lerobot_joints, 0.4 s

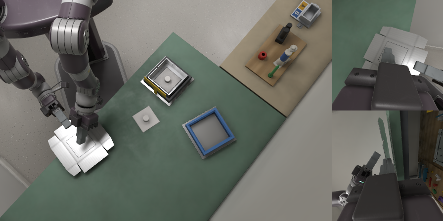R joints -9 77 72 49 -12 -108 86, 425 -90 23, 94 34 0, 0 0 -100, 0. L joints -24 64 9 106 -11 -47 -24, 511 -49 72, 60 -42 -67, -75 -58 -31, 0. Torso joints 846. Base. Camera 818 149 1314, -24 10 -96, 32 95 2
{"right_j1.pos": -8.6, "right_j2.pos": 76.7, "right_j3.pos": 72.1, "right_j4.pos": 49.3, "right_j5.pos": -12.1, "right_j6.pos": -107.8, "right_j7.pos": 86.2, "right_grip.pos": 0, "left_j1.pos": -24.3, "left_j2.pos": 63.9, "left_j3.pos": 8.6, "left_j4.pos": 106.4, "left_j5.pos": -10.8, "left_j6.pos": -46.7, "left_j7.pos": -24.4, "left_grip.pos": 0, "t1.pos": 845.9, "forward.pos": 0.0, "left.pos": 0.0, "turn_left.pos": 0.0}

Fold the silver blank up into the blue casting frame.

{"right_j1.pos": -15.3, "right_j2.pos": 50.2, "right_j3.pos": 78.5, "right_j4.pos": 69.5, "right_j5.pos": -3.4, "right_j6.pos": -104.4, "right_j7.pos": 95.3, "right_grip.pos": 0, "left_j1.pos": -11.5, "left_j2.pos": 50.1, "left_j3.pos": 6.2, "left_j4.pos": 115.7, "left_j5.pos": -40.0, "left_j6.pos": -43.8, "left_j7.pos": -10.2, "left_grip.pos": 16, "t1.pos": 846.1, "forward.pos": 0.0, "left.pos": 0.0, "turn_left.pos": 0.0}
